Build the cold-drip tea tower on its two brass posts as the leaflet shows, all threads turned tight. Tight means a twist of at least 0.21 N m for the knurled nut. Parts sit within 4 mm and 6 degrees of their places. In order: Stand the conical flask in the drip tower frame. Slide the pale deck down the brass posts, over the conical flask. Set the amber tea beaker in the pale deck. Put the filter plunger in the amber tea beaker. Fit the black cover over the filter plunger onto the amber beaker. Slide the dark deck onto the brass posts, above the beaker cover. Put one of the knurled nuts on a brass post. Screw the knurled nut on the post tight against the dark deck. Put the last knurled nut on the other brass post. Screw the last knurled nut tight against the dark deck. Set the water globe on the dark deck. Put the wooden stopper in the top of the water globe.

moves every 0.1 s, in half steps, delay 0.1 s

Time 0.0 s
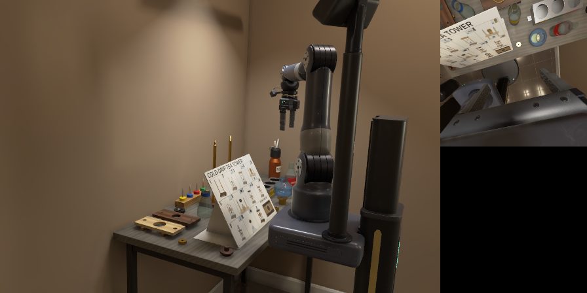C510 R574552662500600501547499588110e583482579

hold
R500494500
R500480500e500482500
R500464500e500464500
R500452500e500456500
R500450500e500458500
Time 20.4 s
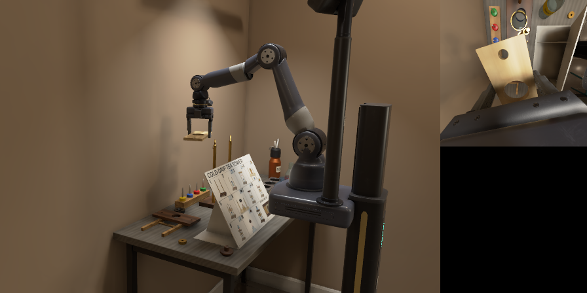C510 R483562673500600500597500475079e553477633

R574486581500536500500
R564500569500530500500
R540516543501520498500
R520526521501510498500
R506520506500504500500
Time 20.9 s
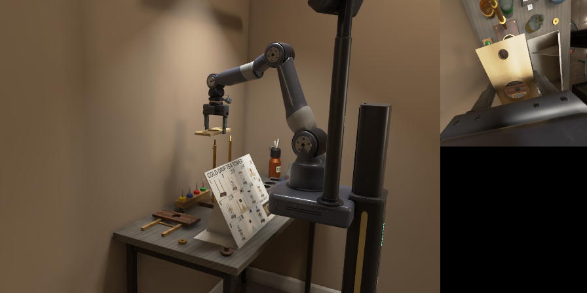C510 R497564688500600500589500453079e558477638

hold
hold
R503498499
R505498503
R513500521
R525504544
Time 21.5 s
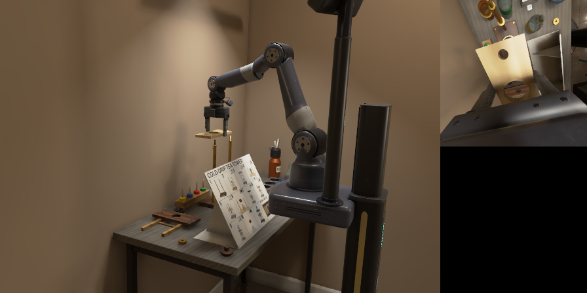C510 R498565690500600500588500453079e558477639

R535506564
R542506572
R538506563502500501500
R529508546
R514516524
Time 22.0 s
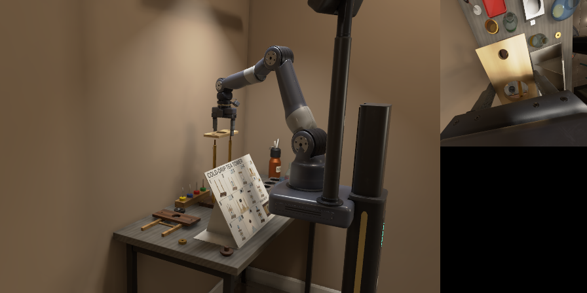C510 R507567706500600500588500453079e559479646

R505528507
R501536498
R501536498
R501526498
R501518498
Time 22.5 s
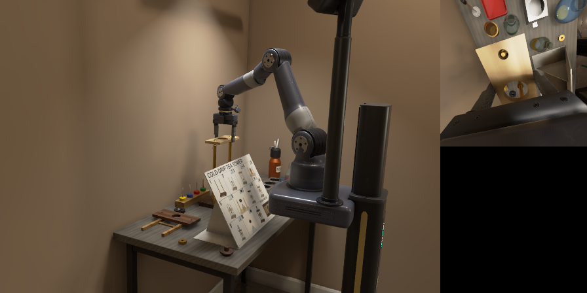C510 R507576708500600501588500453079e557481649

hold
R503502499
hold
hold
R501520498
R501544498
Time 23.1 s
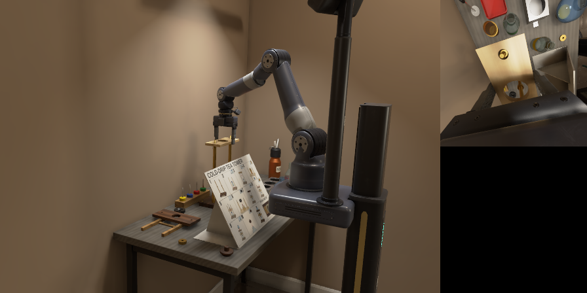C510 R508578708500600501588501453079e556482650

R501560498
R501564498
R503568499
R503564499
R501558498
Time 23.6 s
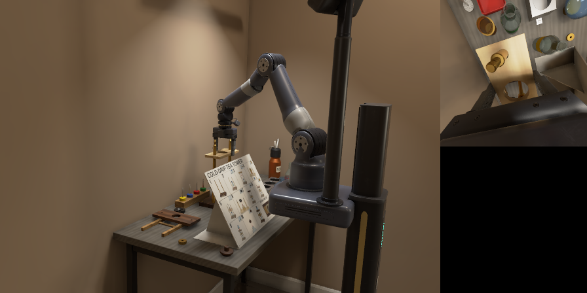C510 R508595708500600500588500453079e551488656

R501548498
R501532498
R503520499
hold
hold
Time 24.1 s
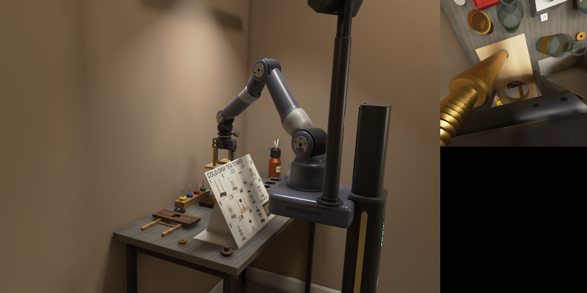C510 R508605708500600500588500453079e549491659

R501498498
hold
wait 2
R501500498500500500513
hold
hold
